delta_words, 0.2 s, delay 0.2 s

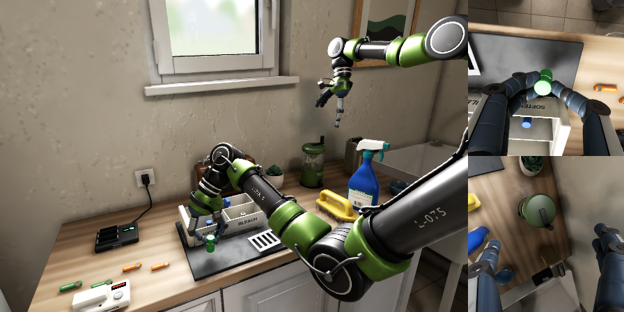R 367 201 993, -17 92 34, -16 -37 92, 126, tips 0 -75 146, 12 74 147, -12 74 147. L -91 455 576, 0 100 0, -92 0 -38, 11, tips 0 13 143, 12 -16 146, -12 -15 146. Camera 533, -2 35 94, 100 5 0

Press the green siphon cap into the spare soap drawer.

R right 0 L right 41 up 47 away 62 tipaway 0 close 11t500474486i500523489m500521490
